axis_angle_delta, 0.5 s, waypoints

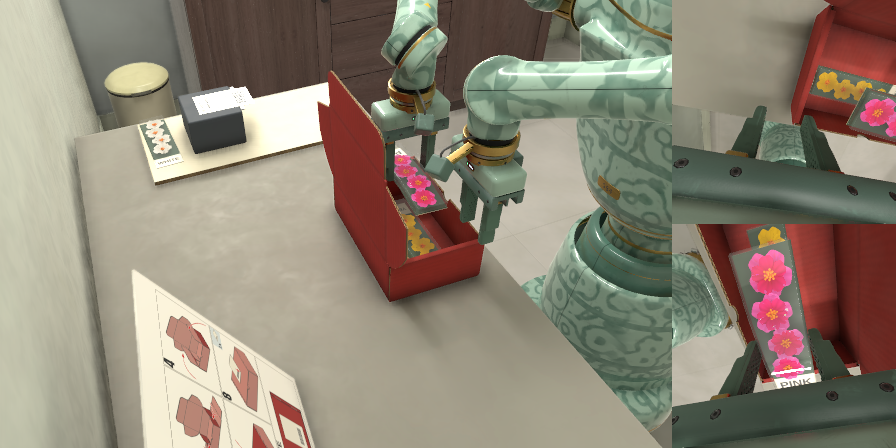R 582 -34 124, 0 0 -100, 100 -2 0, 54. L 563 146 139, 0 0 -100, -2 -100 0, 40. Base. Camera 965 678 703, -26 -71 -66, -93 36 -3

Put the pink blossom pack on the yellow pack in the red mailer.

right position: 0.3 3.5 -0.4; rotation: 0.56 -0.60 -0.57 0.6; gripper: 5.3
left position: 0.0 0.0 0.0; rotation: -0.99 0.07 0.15 0.1
base: 0.0 0.0 0.0
